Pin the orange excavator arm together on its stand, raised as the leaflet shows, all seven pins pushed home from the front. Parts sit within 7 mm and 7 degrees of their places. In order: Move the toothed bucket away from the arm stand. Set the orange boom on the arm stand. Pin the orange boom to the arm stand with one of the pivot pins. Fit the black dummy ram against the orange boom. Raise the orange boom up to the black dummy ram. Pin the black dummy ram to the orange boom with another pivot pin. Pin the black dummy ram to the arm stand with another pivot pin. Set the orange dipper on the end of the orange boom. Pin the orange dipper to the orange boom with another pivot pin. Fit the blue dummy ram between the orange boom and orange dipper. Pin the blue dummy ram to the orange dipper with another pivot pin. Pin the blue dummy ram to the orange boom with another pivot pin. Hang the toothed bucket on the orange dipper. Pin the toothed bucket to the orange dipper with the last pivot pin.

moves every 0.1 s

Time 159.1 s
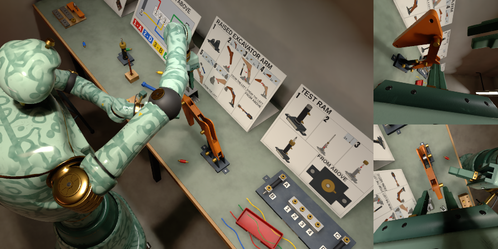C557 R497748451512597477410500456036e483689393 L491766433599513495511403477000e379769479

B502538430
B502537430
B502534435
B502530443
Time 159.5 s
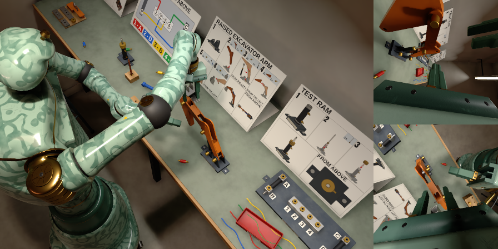C557 R501748441507597475403500475036e476689386 L492766424596513475506403476000e392769491

B501525454
B500518467
B500509482
hold
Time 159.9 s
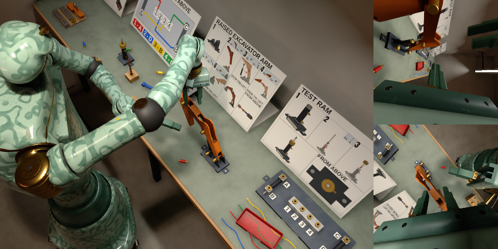C557 R502748436504596474401500483036e472689383 L492766421593513467504403475000e400769497

hold
hold
R499499501
hold
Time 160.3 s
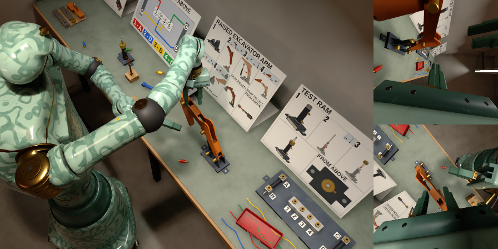C557 R503748436504596474401500483036e471689383 L492766421593513467504403475000e400769497

hold
hold
L496505511508501504500
L492511523517502509540
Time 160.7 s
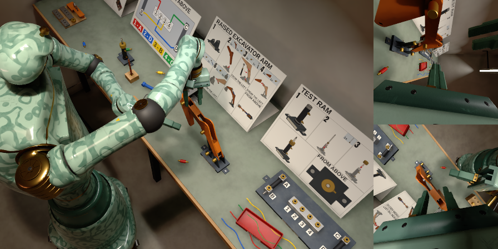C557 R503748436504597474401500483036e471689383 L492767422593516467507405471000e400767499

L488516534525504513540
L485519542530507517540
L483521546532510519510
L482521547531512520500
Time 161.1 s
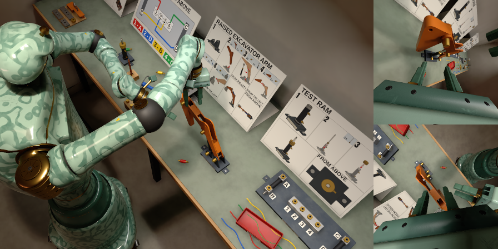C557 R503748436504597474401500483036e471689383 L484776442580554474522433429044e403750517

L481521548530514521500
L481520548529516521500
L480519548527518522500
L479519548525520524500
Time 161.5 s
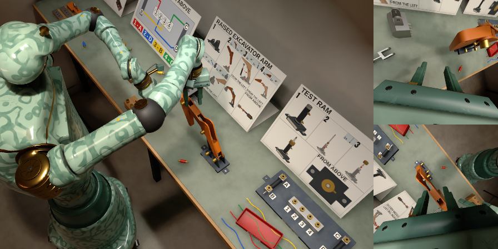C557 R503748436504596474401500483036e471689383 L476785463553584486515475404044e404731527

L479518548522522525500
L479517549520523525500
L479516549517523526500
L479515548515524527500
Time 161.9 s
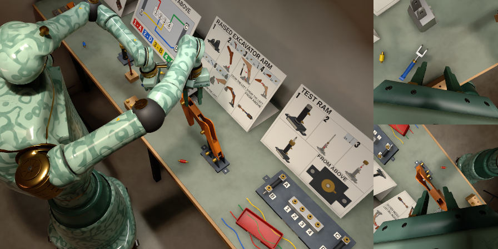C557 R503748436504596474401500483036e471689383 L468791482520598498489500401044e405721530

L479514547512524528500
L479514547510524528500
L483511539507520523500
L487507529504515518500
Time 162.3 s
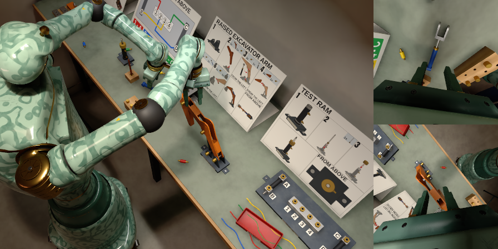C557 R503748436504596474401500483036e471689383 L459798502480597513452502412044e409720528

L493503515502508510500
L498500505
L499499501501500501500
hold
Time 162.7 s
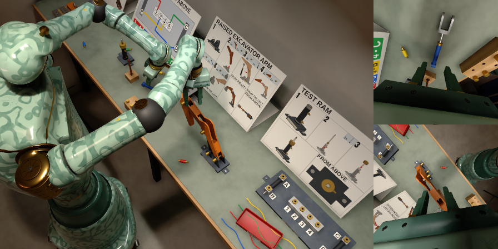C557 R503748436504596474401500483036e471689383 L457798505475596515448500414044e411720527

hold
L504519497500501500492
L508534495500502500500
L506525496
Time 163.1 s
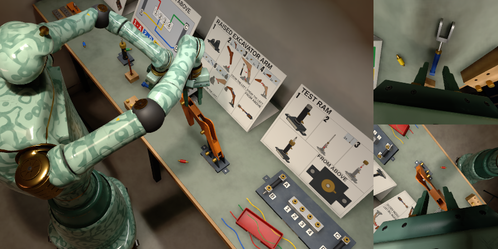C557 R503748436504596474401500483036e471689383 L459807504474595515447499415036e413725524

L502508499500501499500
hold
hold
hold
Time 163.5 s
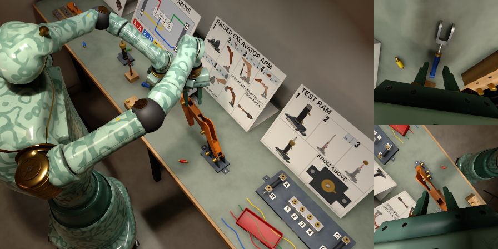C557 R503748436504596474401500483036e471689383 L460808504475596515447500416036e413726524

hold
hold
L500506499499500500497
L500512499
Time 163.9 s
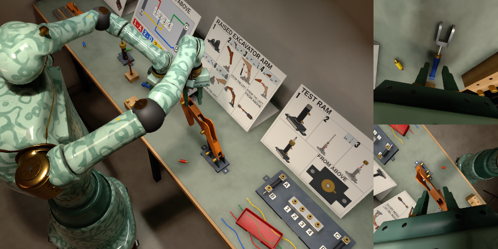C557 R503748436504597474401500483036e471689383 L460809504475596515446499416033e414727523

L500513499
L500512500
L500507500
hold
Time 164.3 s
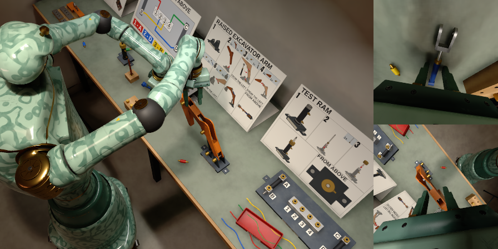C557 R503748436504596474401500483036e471689383 L460814504475596514446499416033e414730522

hold
L499499500500500500467
hold
hold
L500500499
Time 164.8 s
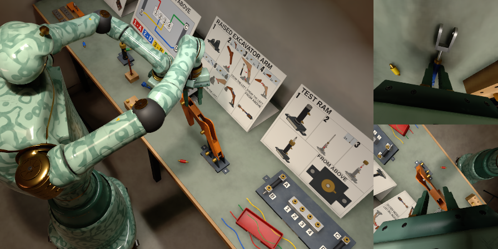C557 R503748436504596474401500483036e471689383 L460814504475596514446499416014e414730522

hold
hold
hold
L500490500
L500478499499498499500
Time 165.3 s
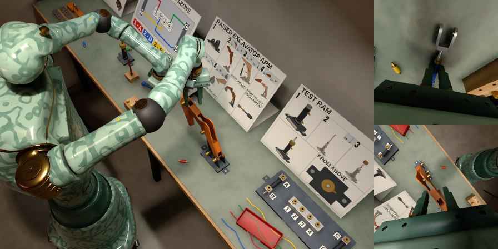C557 R503748436504596474401500483036e471689383 L460811503476596514447499415014e414729522

L503466494497491495500
R497500499501500500500 L508459488495482492500
R487501498505501501500 L512457482491474490500
R475503497511501503492 L514459479488469488500
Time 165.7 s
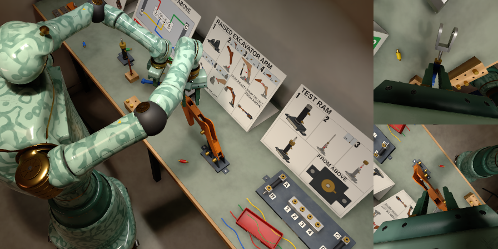C557 R500748436504597477401500483036e473688380 L463796499485599501469497405014e410721528

R461508498517501505500 L515460478487467489500
R451512502520501506496 L515461477485467491500e487484510
R448517509521500506500 L516462477483467493500
R450521515521499506500 L515464478482467495500
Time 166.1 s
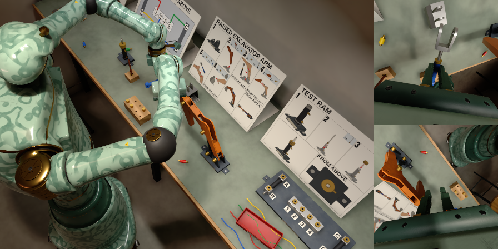C557 R479754438496600509401497483023e479691362 L471777488507596474523473406014e403714532

R454524521519497505500 L515466479481468497500
R457526525517496504500 L516466478479469498500
R461528528516495503500 L516468478477470500500
R464529530514494502500 L515470479475471501500
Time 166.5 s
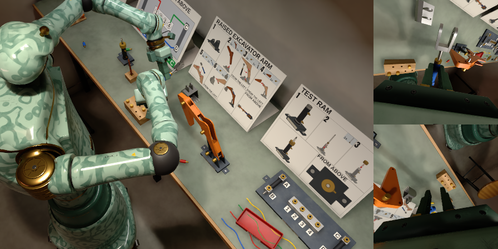C557 R461766449489594532403497476023e481704359 L478763478526584452560448440014e399713534

R465531532512493501500 L515471479474473503500
R468531533511492501500 L514472479473474504500
R470532534510491501500 L514474479472476506500e494502502
R470532534508489501500 L514476479471478507500e496503501
